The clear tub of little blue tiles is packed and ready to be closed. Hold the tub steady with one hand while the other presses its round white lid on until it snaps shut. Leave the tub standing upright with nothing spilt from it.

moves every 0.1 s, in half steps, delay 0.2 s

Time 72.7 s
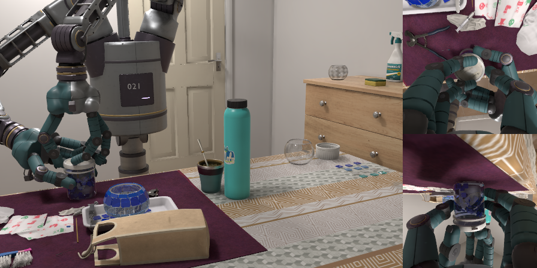C513 R403603555584541466538500593077t500445732i537549735m500550735r463580735e281530678 L405589554499600500403499476088t500557732i537507719m500440735r463508718e440442643

hold
hold
hold
hold
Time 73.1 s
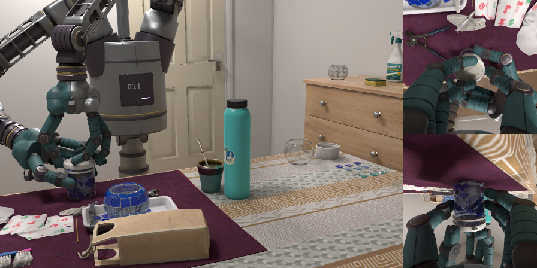C513 R403603555584541466538500593077t500445732i537549735m500550735r463580735e281530678 L405589554499600500403499476088t500557732i537507719m500440735r463508718e440442643

hold
hold
hold
hold
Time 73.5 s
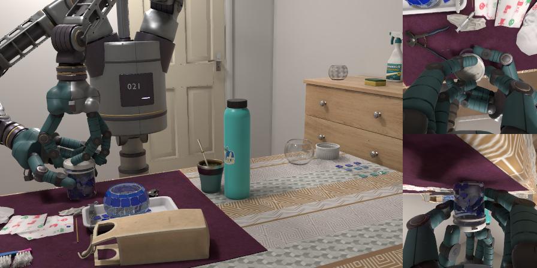C513 R403603555584541466538500593077t500445732i537549735m500550735r463580735e281530678 L405589554499600500403499476088t500557732i537507719m500440735r463508718e440442643

hold
hold
hold
hold
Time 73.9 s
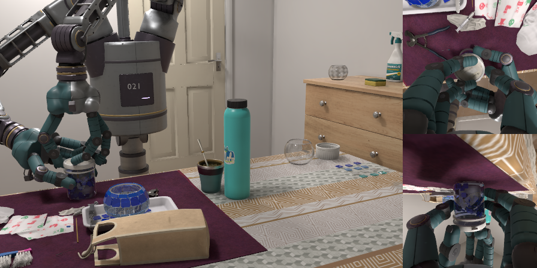C513 R403603555584541466538500593077t500445732i537549735m500550735r463580735e281530678 L405589554499600500403499476088t500557732i537507719m500440735r463508718e440442643

hold
hold
hold
L500504504
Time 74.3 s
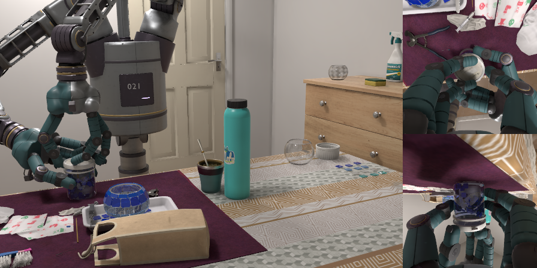C513 R403603555584541466538500593077t500445732i537549735m500550735r463580735e281530678 L405589554499600500403499476088t500557732i537507719m500440735r463508718e440442643

L500500504
L500496504
L499494506
hold
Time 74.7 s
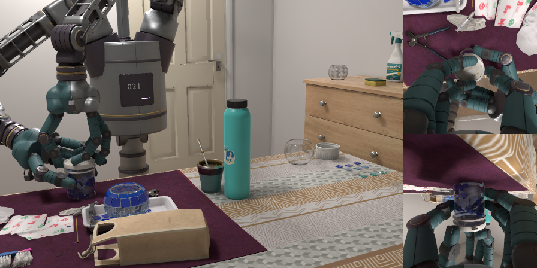C513 R404603555584541466538500593077t500445732i537549735m500550735r463580735e281529678 L405589554499600500403499476088t500556732i537507719m500440735r463507719e440442643

L497496506
hold
L498496504t500498500
L498496504
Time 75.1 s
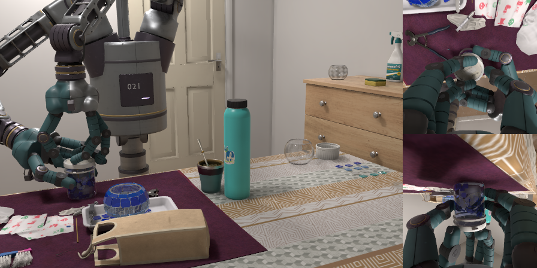C513 R403603555584541466538500593076t500445732i537549735m500550735r463580735e281529678 L405588555500600500403500476089t500555732i537507719m500438735r463507719e439441644

hold
hold
hold
hold
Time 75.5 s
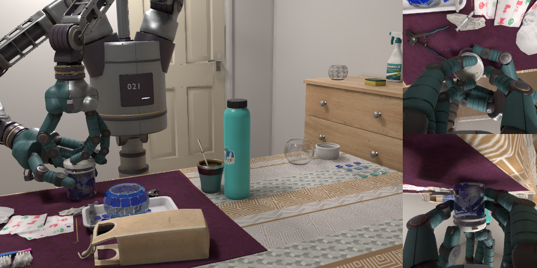C513 R403603555584541466538500593076t500445732i537549735m500550735r463580735e281529678 L405588555500600500403500476089t500555732i537507719m500438735r463507719e439441644

hold
hold
hold
hold
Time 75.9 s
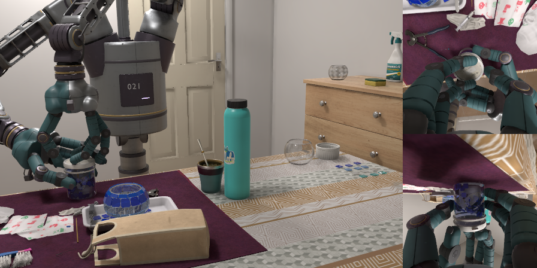C513 R403603555584541466538500593076t500445732i537549735m500550735r463580735e281529678 L405588555500600500403500476089t500555732i537507719m500438735r463507719e439441644

hold
hold
hold
hold
